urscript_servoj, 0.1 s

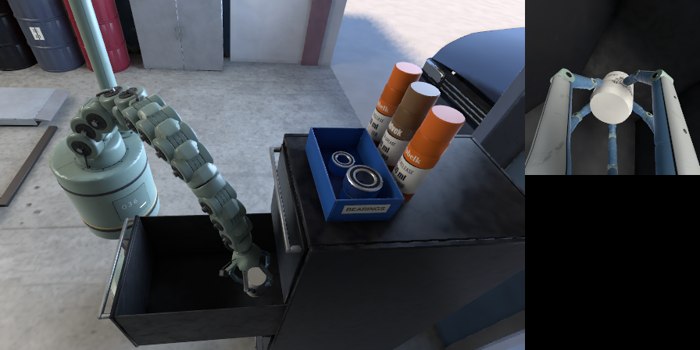R joints -33 24 20 16 -8 9 -118, 628 126 180, 25 11 -96, -47 88 -2, 69, tips 0 -40 191, 40 -13 191, 24 33 191, -24 33 191, -39 -13 191. Torso joints 283. Camera 860 -244 1163, -40 57 -72, 77 64 8
servoj([-0.5781, 0.4195, 0.3418, 0.2774, -0.1344, 0.1542, -2.0562])
rq_move(159)
set_thumb([0.000, -0.040, 0.191])
set_index([0.040, -0.013, 0.191])
set_middle([0.024, 0.033, 0.191])
set_ring([-0.024, 0.033, 0.191])
set_little([-0.039, -0.013, 0.191])
set_torso([0.283])

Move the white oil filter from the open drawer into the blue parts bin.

servoj([-0.5789, 0.4223, 0.3415, 0.2764, -0.1234, 0.1533, -2.0641])
rq_move(180)
set_thumb([0.000, 0.000, 0.177])
set_index([-0.008, 0.002, 0.173])
set_middle([-0.006, -0.012, 0.170])
set_ring([0.006, -0.008, 0.172])
set_little([0.010, 0.001, 0.171])
set_torso([0.308])
